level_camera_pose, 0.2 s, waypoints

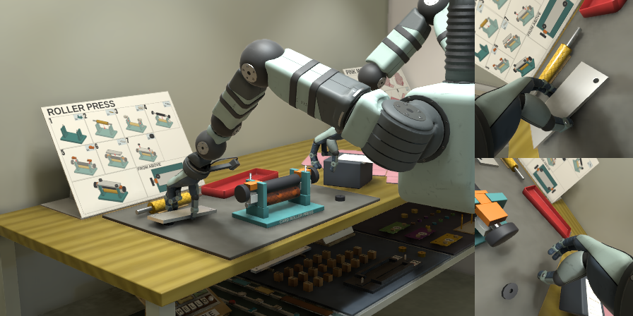R 225 403 1697, -1 100 0, -73 0 69, 35, tips 13 16 105, 20 63 105, 5 63 105, -8 34 55. L -137 469 1518, -5 100 -7, 75 -1 -67, 55, tips 12 -6 104, 20 -73 105, 6 -73 105, -9 -36 46. Base. Camera 493, 0 22 98, 100 2 0
R556601674499600500427500569035t500500500i500500500m500500500r500500500 L466617630495600493575499433055t500500500i500500500m500500500r500500500 B500500500

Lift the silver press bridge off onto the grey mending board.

Ri500501500m500501500r500500499 L466616630495600493575499433061t500504500i500495500m500495500
